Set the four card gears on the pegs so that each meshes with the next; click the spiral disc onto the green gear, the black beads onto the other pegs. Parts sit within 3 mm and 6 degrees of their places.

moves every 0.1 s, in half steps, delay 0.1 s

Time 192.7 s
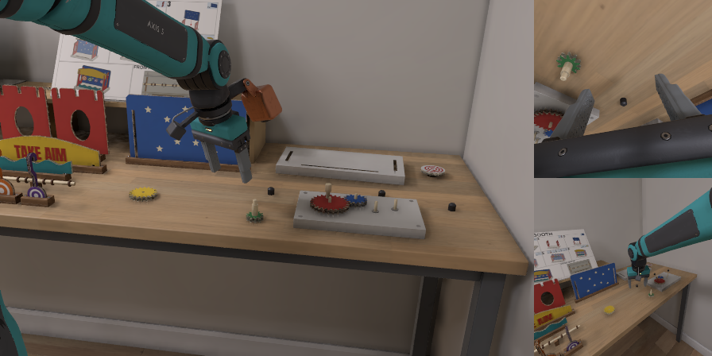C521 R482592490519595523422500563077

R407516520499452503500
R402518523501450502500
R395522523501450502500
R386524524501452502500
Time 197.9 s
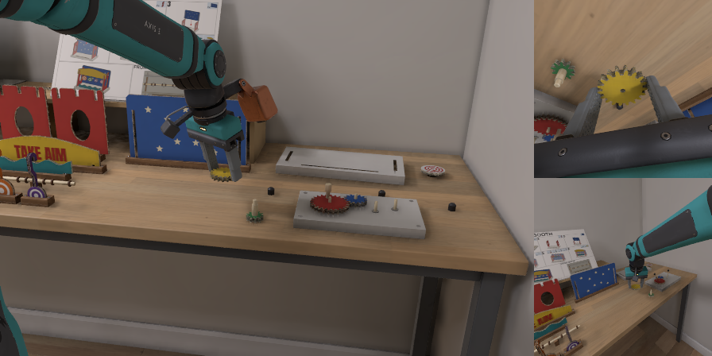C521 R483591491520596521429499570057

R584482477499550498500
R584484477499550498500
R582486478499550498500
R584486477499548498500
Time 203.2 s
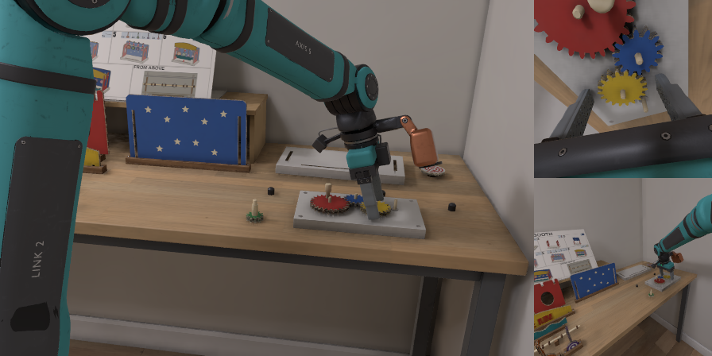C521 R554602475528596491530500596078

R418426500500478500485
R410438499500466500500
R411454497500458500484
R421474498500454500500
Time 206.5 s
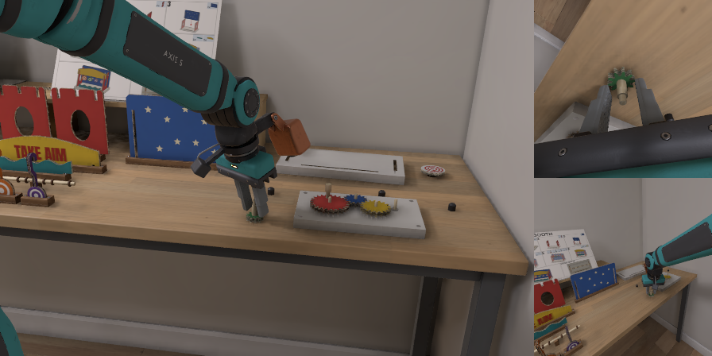C521 R496605475520596521427500569031

R499498498500500500469
hold
hold
hold
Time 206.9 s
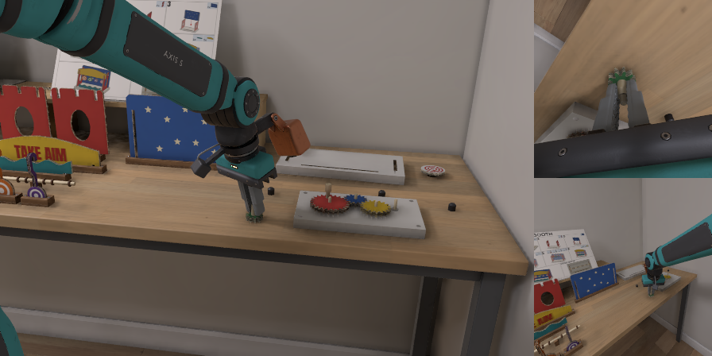C521 R496605475520596521427500569011

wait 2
R510478500
R526458502
R554440505
R577432506500502500500
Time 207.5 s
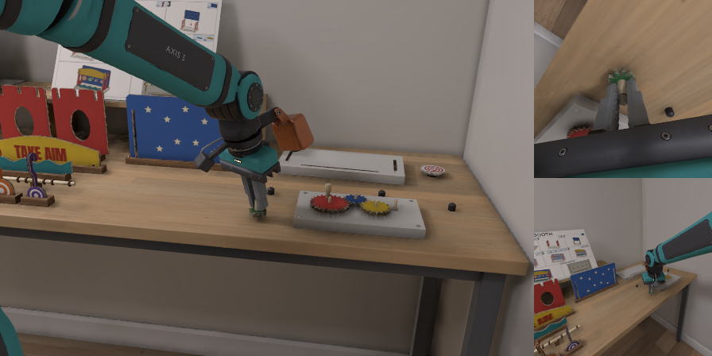C521 R499601476520596521427500569011

R598428509500506500500
R610426510501508497500
R620434510501510497500
R626446511499512498500
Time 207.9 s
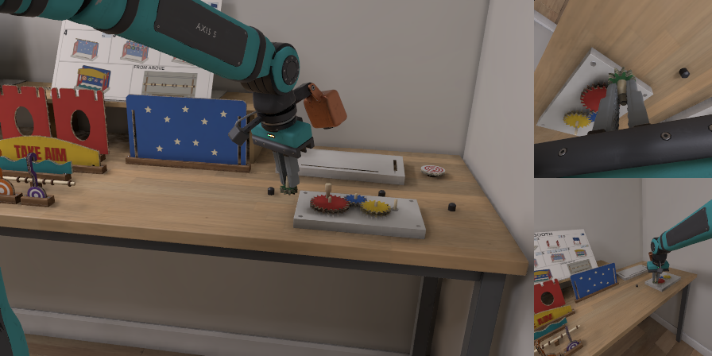C521 R515589478520596521429499571011

R632466512500514500500
R633484511500514500500
R635498510502512499500
R630506510501510497500
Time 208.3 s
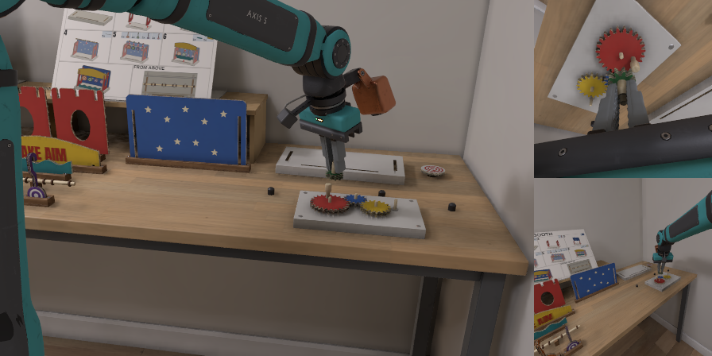C521 R537584480521596519435499576011

R620512510501508497500
R603514510499506498500
R582516503
R558514497
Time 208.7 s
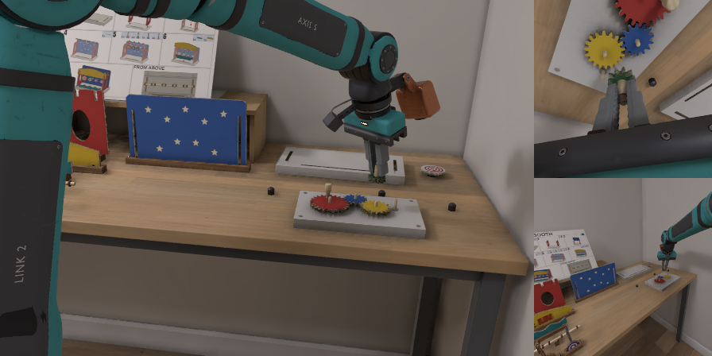C521 R559587482522596518439499579011

R534510494
hold
hold
hold
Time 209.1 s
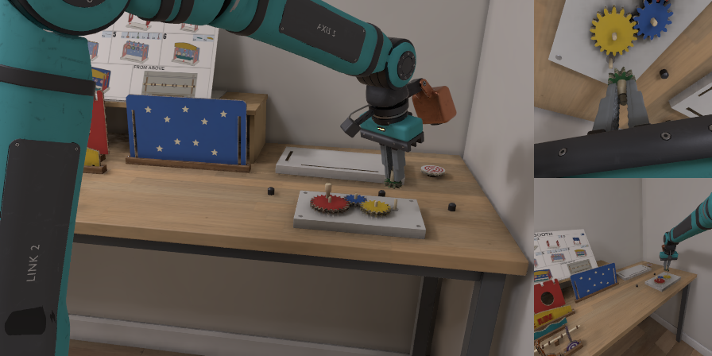C521 R563588482523596518439500579011

hold
R502506489500494500500
R508516480500488500500
R507524478502488499500
R504524485
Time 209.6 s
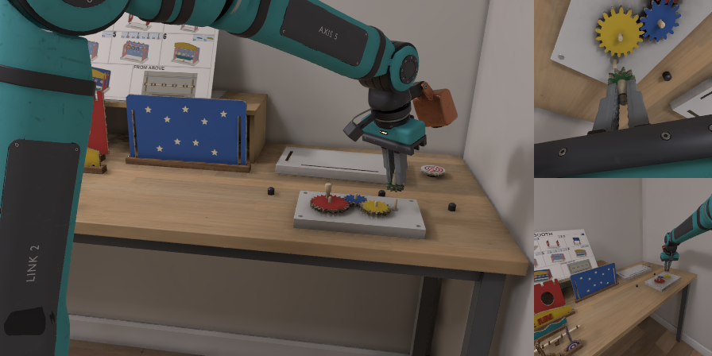C521 R565591479522596519435500576011

R500520493500496500500
R499516498
R499516498
R497516499
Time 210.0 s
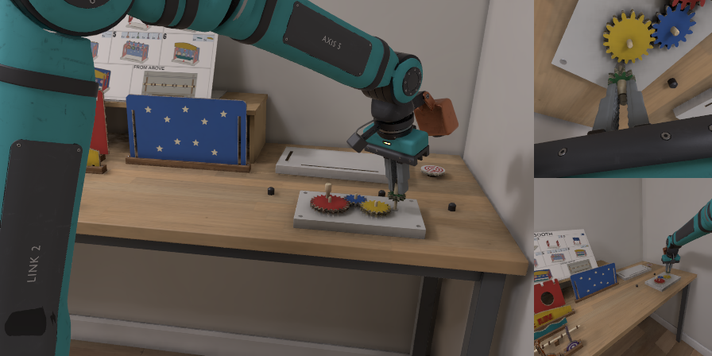C521 R565594479521596520434500575011

R497516499
R497518499
R497516499
R497516499
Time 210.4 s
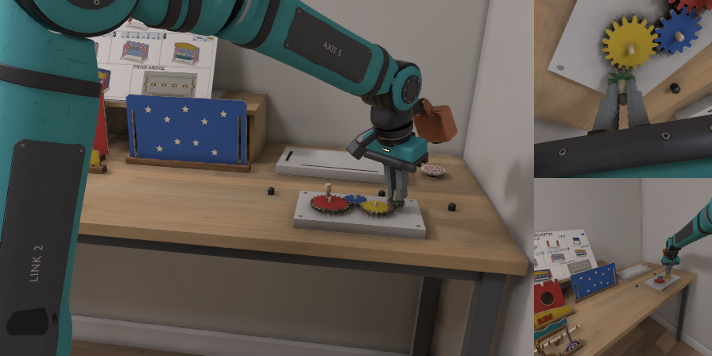C521 R565597479521596519434500575011

hold
hold
hold
R499498498500500500521
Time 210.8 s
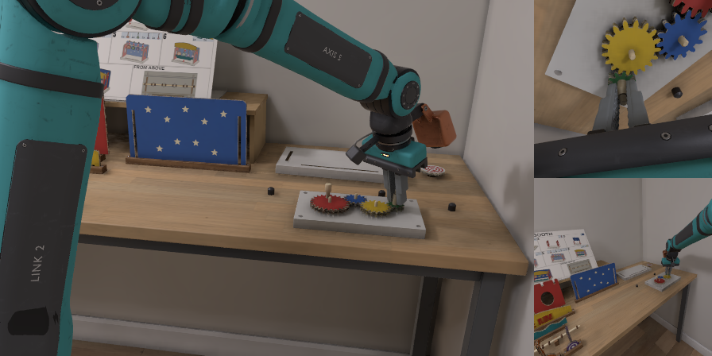C521 R565599479521596520434500575011

hold
hold
R497496499
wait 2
R496472498
R497450502
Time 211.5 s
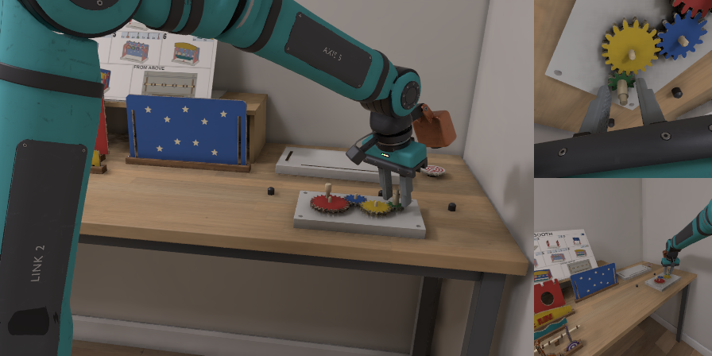C521 R565599479521596519434499575032

R511438527
R532448558502498499511
R554470587501496497500
R564488602502494496529
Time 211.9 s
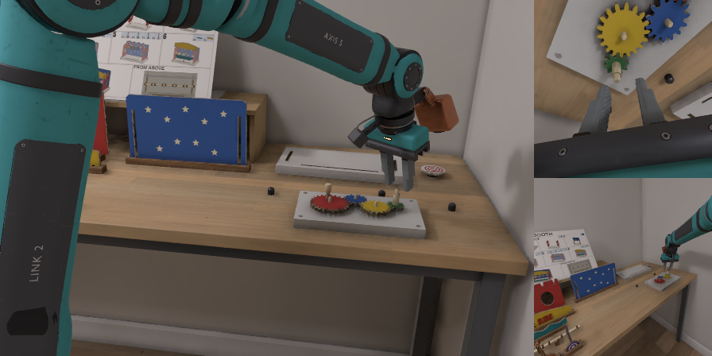C521 R568590484521596520433499575043

R568498606502492496500
R569502608505492497512
R569506608505490497500
R569510608504490495500
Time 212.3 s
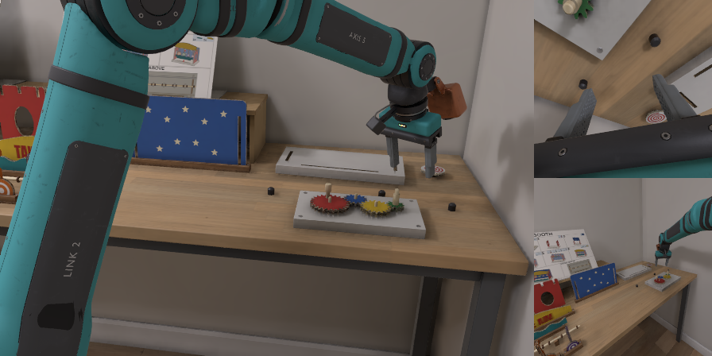C521 R578590500522595521431500572074

R569514608504490495500
R566518608504490495500
R564520604505492497500
R560522599505492497500
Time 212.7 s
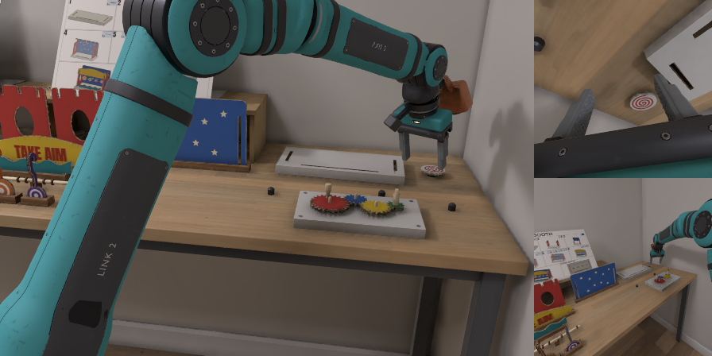C521 R589593519522594524427500568074

R555524588
R549526576
R537528557
R525528541
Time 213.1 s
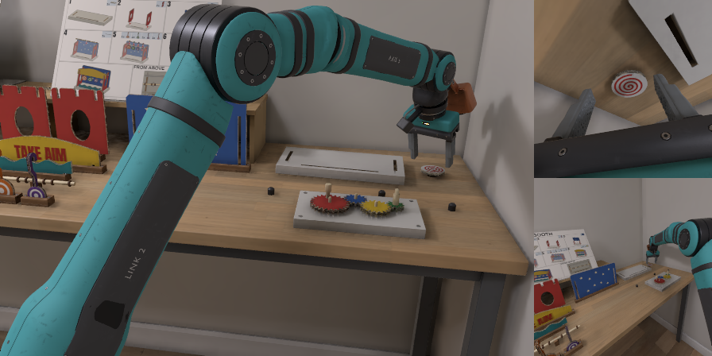C521 R600598536522594526424500565074

R513518523
hold
hold
hold
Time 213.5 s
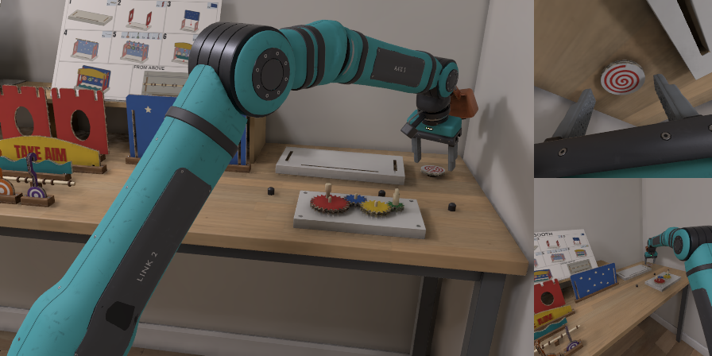C521 R603601540523594527424500565074

hold
R497508499
R497518502
R498524504
R499522503
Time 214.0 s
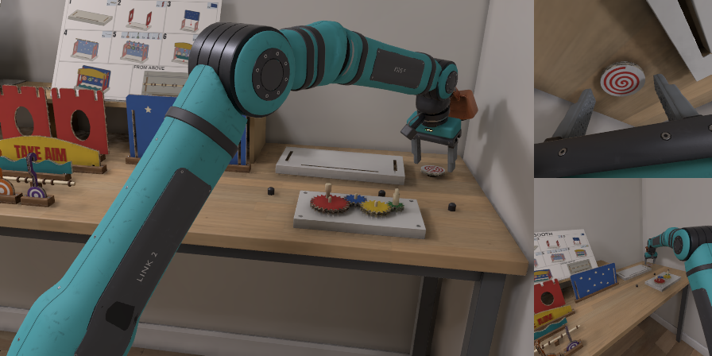C521 R602603540523594527424500565074

R501514502
hold
hold
hold
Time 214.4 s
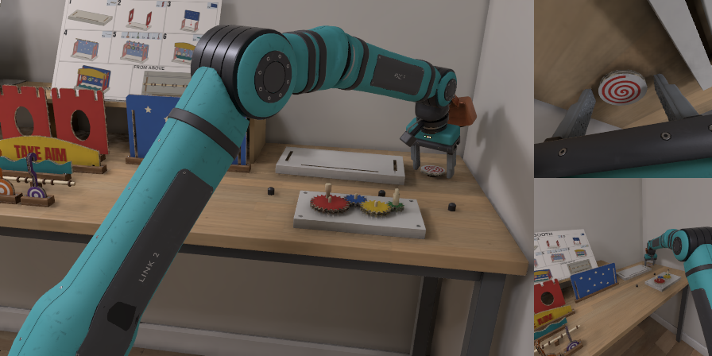C521 R603606541523594527424500565074

R497496499500498500470
hold
hold
hold
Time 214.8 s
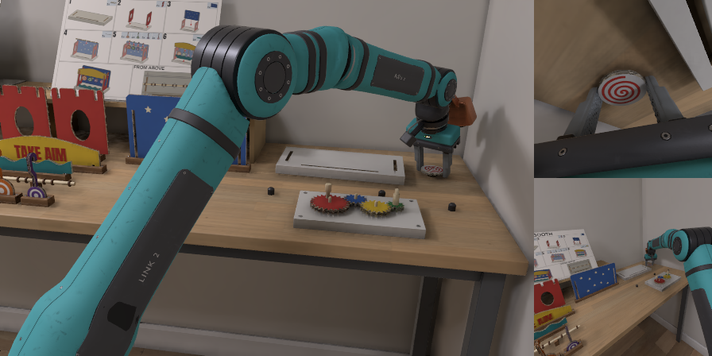C521 R603606541523594527424500565054

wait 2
R492476488
R483456475
R465436449502502499500
R451434424502504499500
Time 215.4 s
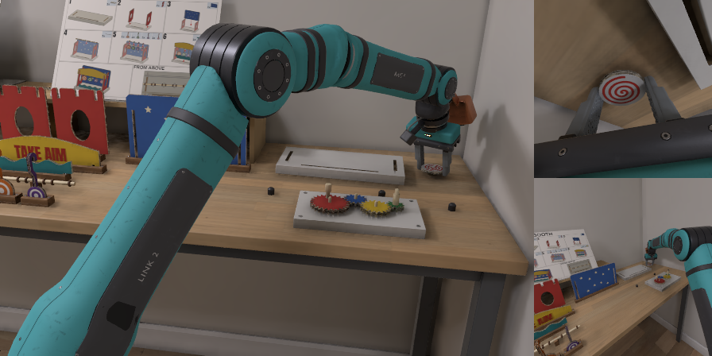C521 R602604539522594527424500565053

R436438403500508500500
R429446389498510501500
R425452382498512501500
R423458380498514501500
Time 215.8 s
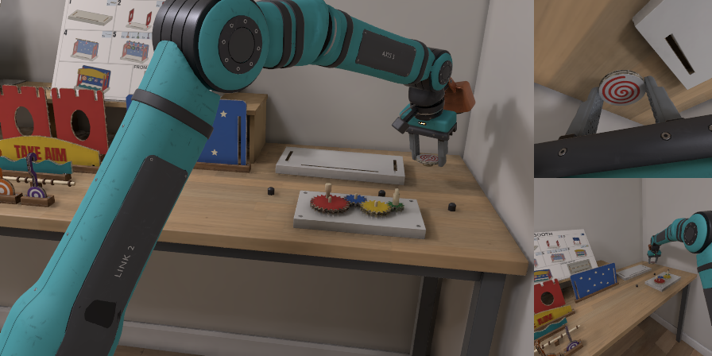C521 R592593523524593527427499568053

R422462381498514501500
R421468380498514501500
R422474379498514501500
R423478380500512500500
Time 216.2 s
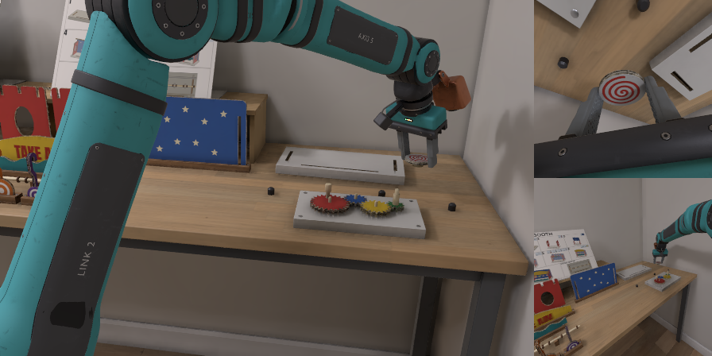C521 R579587502526593525432499574053

R430484390498510501500
R436490403
R450500423498504501500
R462506444
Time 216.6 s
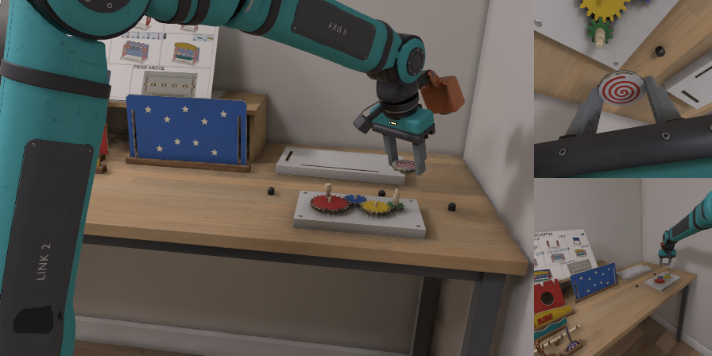C521 R568585484527594523436499577053

R478506467
hold
hold
hold
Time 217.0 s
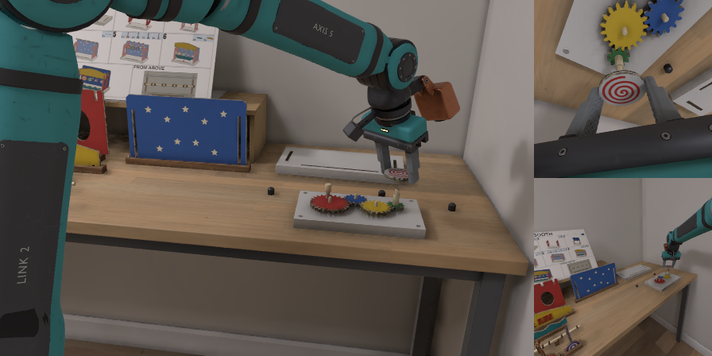C521 R565587479527594523437499578053

R497506499
R496514498
R497520499
R497518499
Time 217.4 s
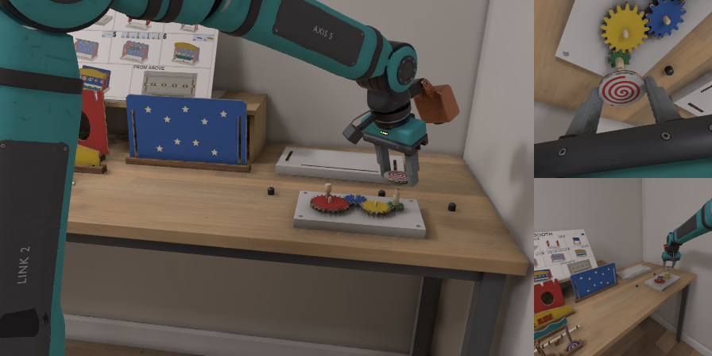C521 R565588479527594523437499578053

R499516498
R499514498
R499514498
R497512499
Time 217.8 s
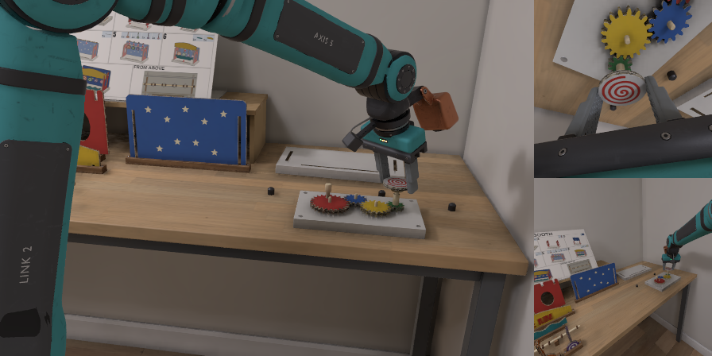C521 R565592479527594523437499578054

R497508499
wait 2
R499506498
R500510500
R500514500
R501516502
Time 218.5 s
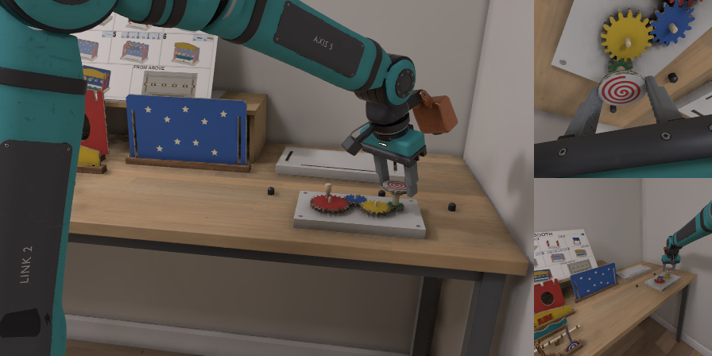C521 R565593479527594523437499578054

R501518502
R501518502
R500520500
hold
R500514500
R499506498
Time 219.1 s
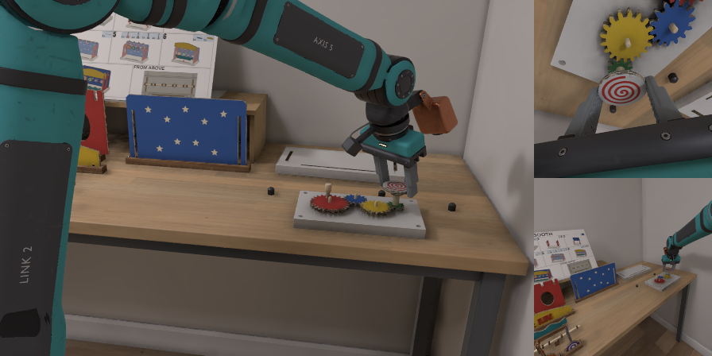C521 R565593479527593523437499578054

R497498499
R496490498
hold
R496490498
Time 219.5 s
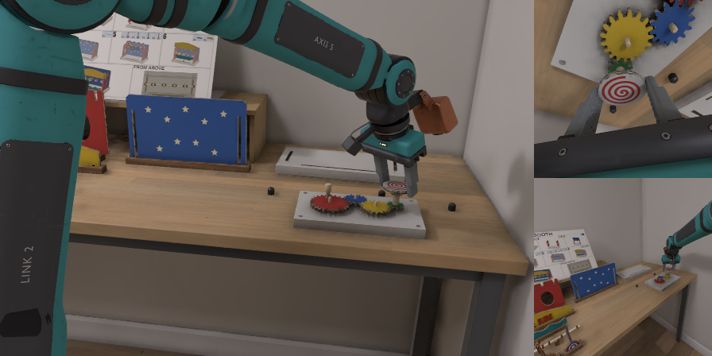C521 R565593479527594522437499578054

hold
hold
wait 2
R497498499
R499502498500500500522
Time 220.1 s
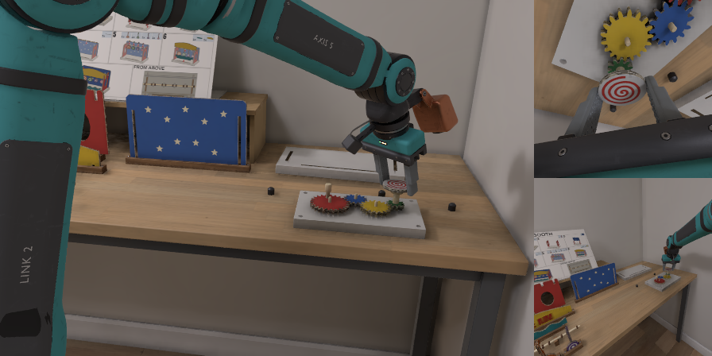C521 R565592479527594523437499578054

hold
R499502498
hold
hold
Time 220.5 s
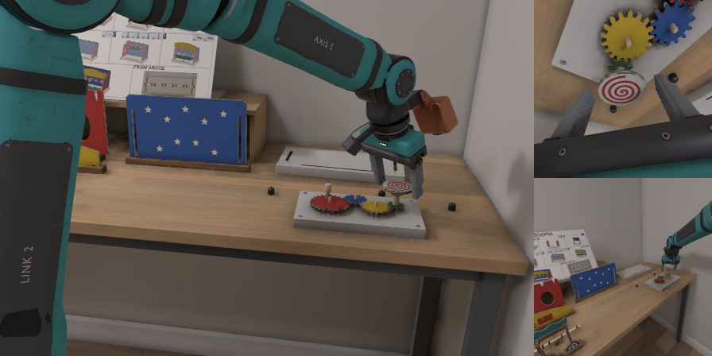C521 R565593479527594523437499578076

hold
R502478499
R512460499500498500500
R540454509500492500500
R570464520500484500472
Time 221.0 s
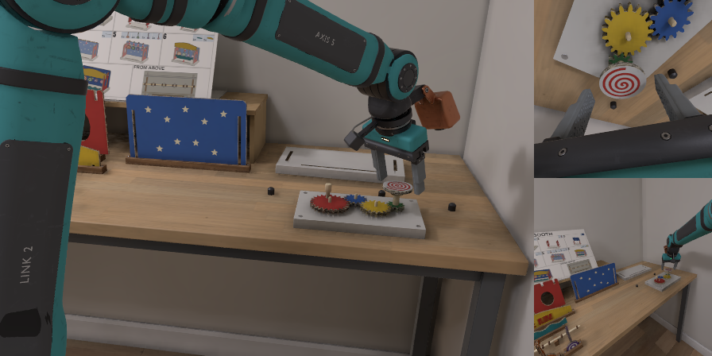C521 R567588479526594523436499577076

R593488531498474501500
R600512534498468501460
R593534531498466501480
R587550528500470500500
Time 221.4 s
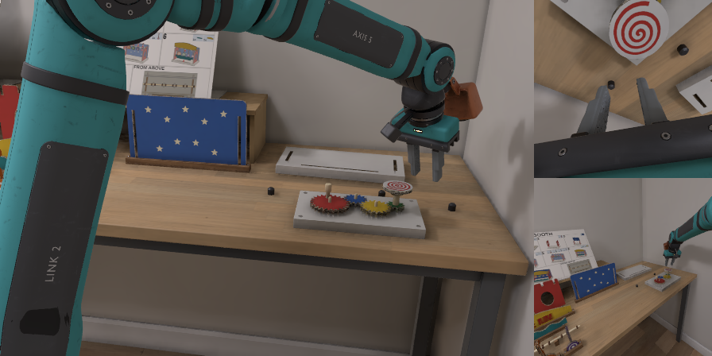C521 R583589485521594526424500565033

R575554524500478500500
R562552521500486500500
R546544515499492498500
R531538510
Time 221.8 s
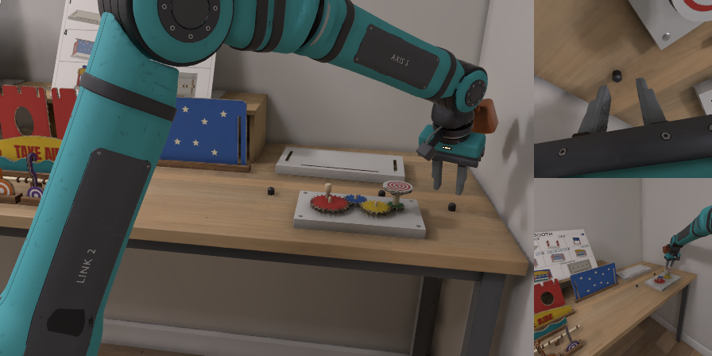C521 R595599488518594527418499557033

R516524506
hold
hold
hold
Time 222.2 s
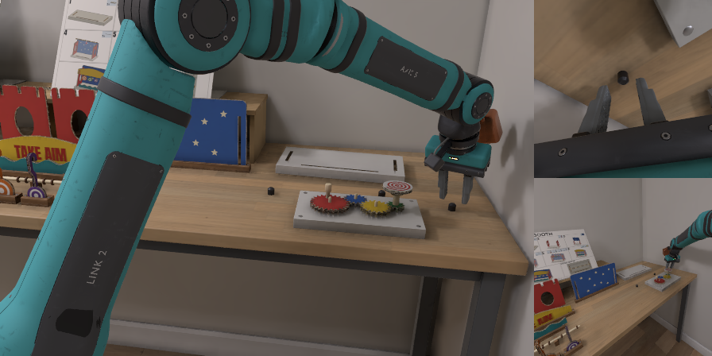C521 R597602489519594527417500556033

R497508499
R496518501
R497524502
R498520501
R498512501
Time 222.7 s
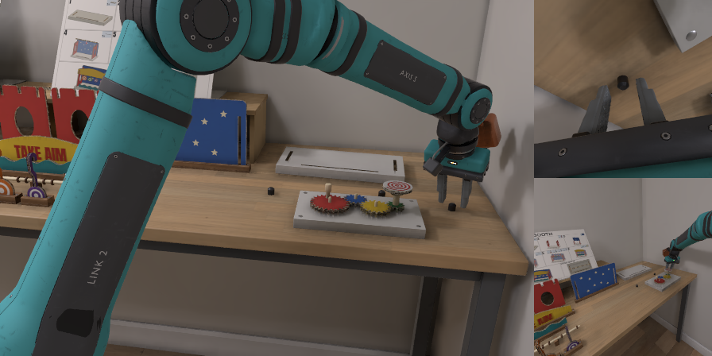C521 R597605490519594527417500556033

R498506501
hold
hold
R499498498500500500467
